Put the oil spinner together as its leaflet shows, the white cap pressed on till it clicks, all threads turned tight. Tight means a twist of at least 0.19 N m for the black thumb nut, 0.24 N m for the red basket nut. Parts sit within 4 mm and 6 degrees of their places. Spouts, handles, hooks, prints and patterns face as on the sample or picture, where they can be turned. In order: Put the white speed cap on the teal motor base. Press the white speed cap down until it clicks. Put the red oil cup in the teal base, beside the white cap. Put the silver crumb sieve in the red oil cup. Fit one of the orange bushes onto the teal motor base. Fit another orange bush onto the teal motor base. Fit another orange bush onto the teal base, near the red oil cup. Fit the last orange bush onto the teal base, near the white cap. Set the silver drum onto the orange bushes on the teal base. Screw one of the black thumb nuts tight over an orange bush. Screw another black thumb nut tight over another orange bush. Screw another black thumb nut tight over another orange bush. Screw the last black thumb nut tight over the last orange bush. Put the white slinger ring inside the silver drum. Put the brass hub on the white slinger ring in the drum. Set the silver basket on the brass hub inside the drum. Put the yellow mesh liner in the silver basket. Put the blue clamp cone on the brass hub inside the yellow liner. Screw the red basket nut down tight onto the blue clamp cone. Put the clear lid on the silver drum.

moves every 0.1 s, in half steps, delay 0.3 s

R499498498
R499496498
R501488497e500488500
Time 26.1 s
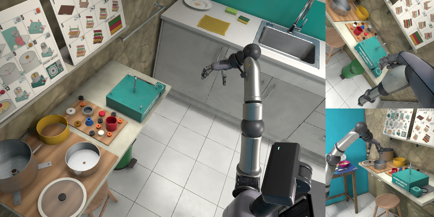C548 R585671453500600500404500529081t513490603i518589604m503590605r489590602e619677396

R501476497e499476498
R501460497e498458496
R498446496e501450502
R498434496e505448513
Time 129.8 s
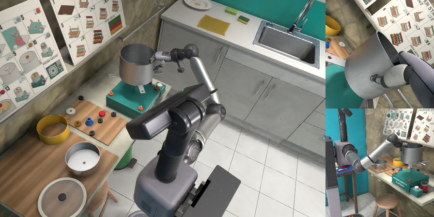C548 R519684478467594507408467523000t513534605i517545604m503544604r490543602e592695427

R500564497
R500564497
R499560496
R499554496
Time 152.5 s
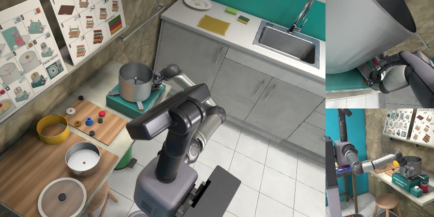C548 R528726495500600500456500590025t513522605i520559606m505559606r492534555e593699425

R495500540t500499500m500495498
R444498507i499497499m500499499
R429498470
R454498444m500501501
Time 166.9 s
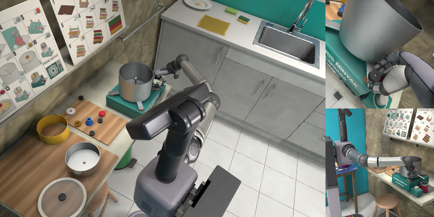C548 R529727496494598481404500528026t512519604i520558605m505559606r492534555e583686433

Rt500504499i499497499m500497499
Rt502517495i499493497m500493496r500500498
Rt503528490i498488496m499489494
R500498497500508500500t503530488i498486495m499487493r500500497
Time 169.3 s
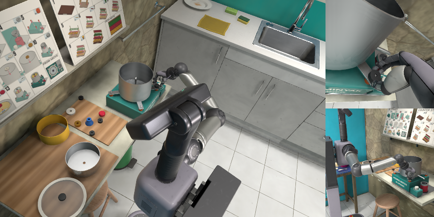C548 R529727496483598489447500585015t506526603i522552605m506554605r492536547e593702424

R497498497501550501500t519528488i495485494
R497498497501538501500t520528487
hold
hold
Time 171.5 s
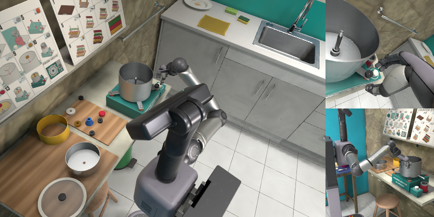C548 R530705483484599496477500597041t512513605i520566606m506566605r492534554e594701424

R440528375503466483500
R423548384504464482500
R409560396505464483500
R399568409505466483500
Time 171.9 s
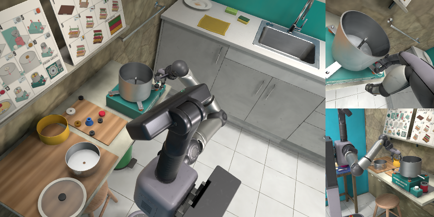C548 R526699464492600497464500593040t512513605i520566606m505566605r492534555e594701424

R392574421507466484500
R388578431507466487500
R383580440507466487500
R382580447508468489500
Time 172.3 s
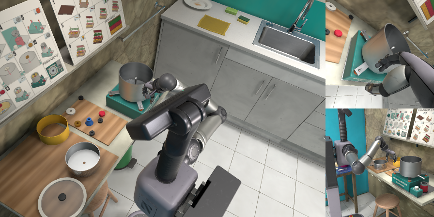C548 R514707447502600499447502585040t512513605i520566606m505566605r492534555e593697426

R379580453510470487500
R376580459511470488500
R373578461510470490500
R373578461510468490500
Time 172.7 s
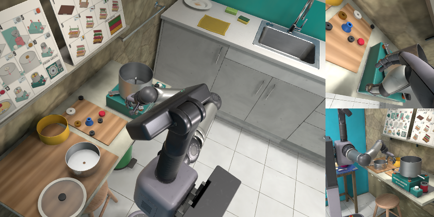C548 R496719438510599505433504574040t512513605i520566606m505566605r492534555e582683433

R371576461510468490500
R372572460511468491500
R376566461513470493500e348504485
R395554465511474494500
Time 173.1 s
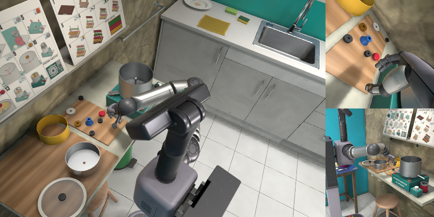C548 R477732432516598512422505563040t512513605i520566606m505566605r492534555e558670438

R417540470508478497500
R449522481
R473510488503492500500
hold
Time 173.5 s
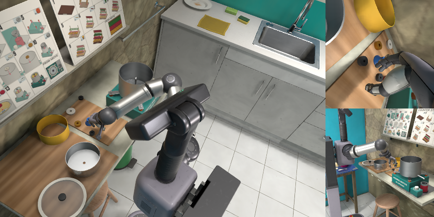C548 R459743426519596521413506550040t512513605i520566606m505566605r492534555e534669436

hold
hold
hold
R501508499t500505500i500494500m500495500
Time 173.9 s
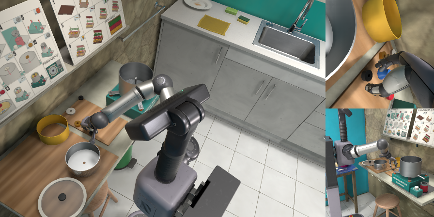C548 R452746424518595524411506544040t512513605i520566606m505566605r492534555e527670434

R503520500
R503530500t500505500i500494500m500495500
R501532499t500504500i500494500m500495500
R500522497t500504500i500494500m500495500
Rt500504500i500494500m500495500
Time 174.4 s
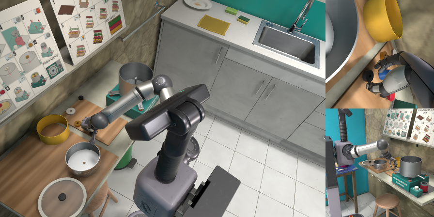C548 R452747424518595524410506544033t513516605i520562606m505562605r492534555e526670434

Rt500505500i500494500m500495500
Rt500500499i500499500m500495500
Rm500495500
Rm500497500
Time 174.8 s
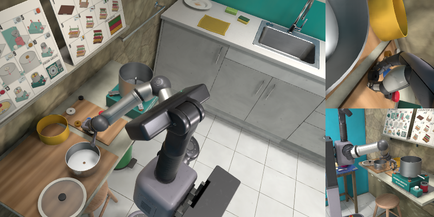C548 R452751424518595524410506544023t512520605i520555606m505556605r492534555e525672435

Rt501507499i500495499m500499499
Rt501511499i499493499m500499499r500500498
hold
Rm500497499r500500497
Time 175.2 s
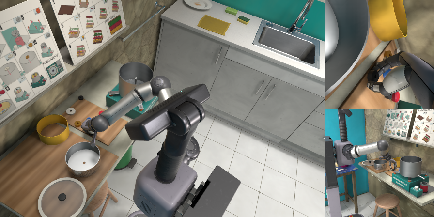C548 R452751424518595524410506544022t512519604i520555606m505552606r492534555e525672435

R510496504500496500500t501508498i499494498
R526488514500486500500r500500498
R546474525500474500500r500500498
R566462536500462500500e618492525
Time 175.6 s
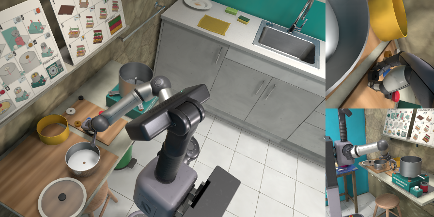C548 R452751424518595524410506544019t512521605i520554606m505553605r492534553e525672435

R580454541500454500500r500500498e642498520
R589450544501450499500e660508512
R590448542500448500500
R589448544500448500500r500501499
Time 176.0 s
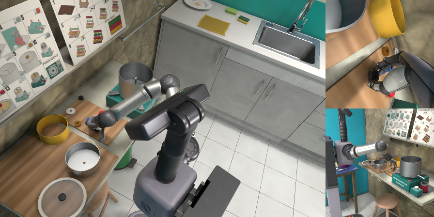C548 R459747429514595526405506531019t512521604i520553606m506553605r492534550e535671437

R587450542500448500500
R586450544500448500500
R586450544501446499500
R587450545501446499500
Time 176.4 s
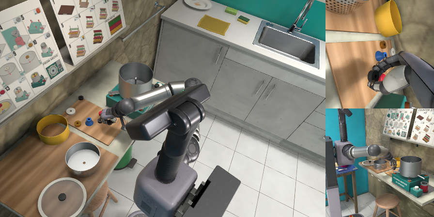C548 R472740435508595529400506507019t512521604i520553606m506553605r492534549e561673438

R587452545501446499500
R587452545500446500500
R587450545500446500500
R589450546500446500500
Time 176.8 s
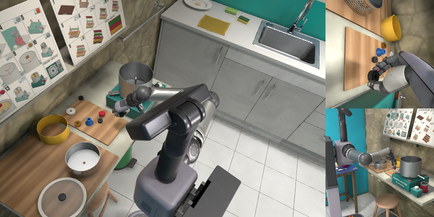C548 R487732444499595530403506476019t512521604i520553606m506553605r492535549e581685433

R584452542501448499500
R574458538501454499500
R556468529501466499500
R533480518
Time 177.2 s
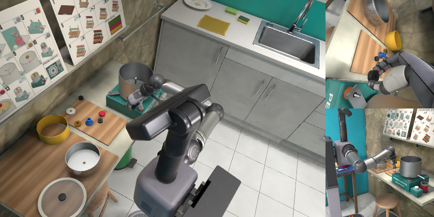C548 R501724451489595528414505449019t512521604i520553606m506553605r492535549e590697428

hold
hold
hold
hold
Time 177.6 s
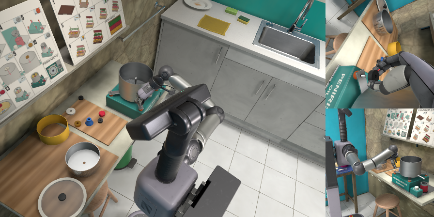C548 R509719455484595526424505435019t512521604i520553606m506553605r492535549e591700426

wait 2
R496504499
R493510499497500500500
R491522497
R493530499
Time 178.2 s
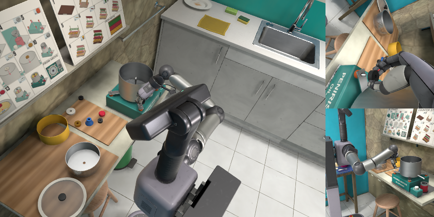C548 R509719455485595526425506434019t512521604i520553606m506553605r492535549e591699426

R496534499
R499530499
R500520497
hold
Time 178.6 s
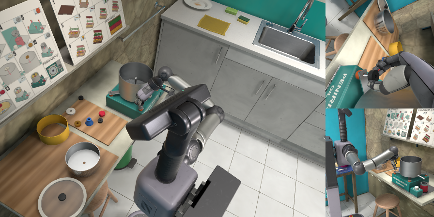C548 R508723455485596525425505434019t512521604i520553606m506553605r492535549e591699426

R499504499
hold
hold
hold
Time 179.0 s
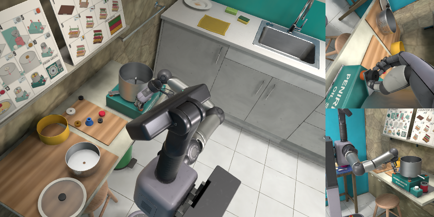C548 R508726455485596525425505434019t512521604i520553606m506553605r492535549e592701426

hold
hold
R499502501
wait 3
Rt501504499i500497499m500499499
Rt500499500i500499500m500499500
Rt500498500i500501500m500502500
Rt500497500i500503500m500503500
R499500499t500497500i500503500m500504500
Rt500498500
Rt500501500
Ri500503499m500502500r500499503
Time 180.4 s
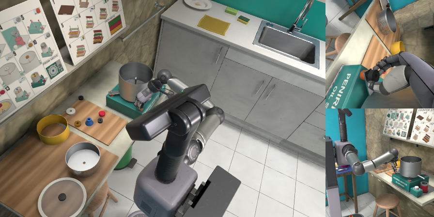C548 R508726456485596525425505434023t512519604i520555606m506554605r492535549e592700426

R511500494i500502499m500502500r500499505
R537502488t500501500
R533502501r500500504
R498500534
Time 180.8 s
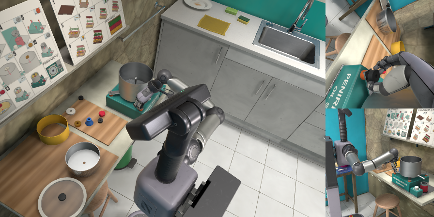C548 R508726456485596525425505434026t512518604i520558606m506557605r492535549e592700426

R461500543
R440500525m499493498
R460502487i498495500m499494498
R505500443m500499500
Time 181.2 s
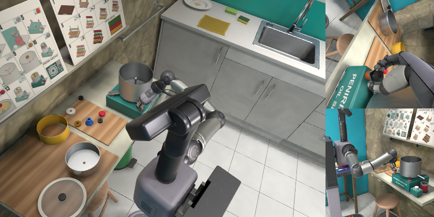C548 R512727455484596525425504434030t512519604i520559605m506564606r492534555e593704424

R544498437
R562496468
R540498513t504505500
R491498558i500501500
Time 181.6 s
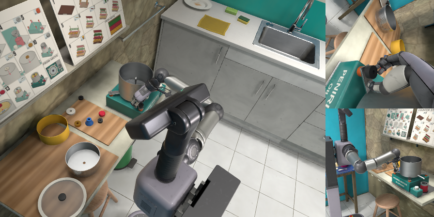C548 R505727458485596524425505434027t512519604i520559605m505558604r492534555e591698427

R453500560
R436500532
R460502489i500496499m499495499
R506502442
